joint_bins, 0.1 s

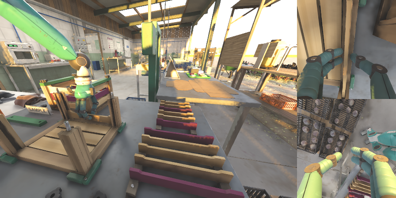R joints 79 104 -64 138 -77 80 81, 300 -322 250, 0 1 -100, -89 46 0, 20, tips 0 -19 145, 12 18 146, -12 18 147. L joints 75 109 -111 107 -77 45 38, 249 542 56, -8 -6 -99, 82 56 -10, 15, tips 0 16 145, 12 -16 146, -12 -16 146. Torso joints 471. Base. Head 46 24. Camera 172 66 316, 63 65 -41, 72 -70 0

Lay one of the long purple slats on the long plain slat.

128 128 128 128 128 128 128 41 128 128 128 128 128 128 128 128 128 128 128 128 128 128 128 128 36 128 128 128 128 128 128 128 128 128 128 128 128 128 128 128
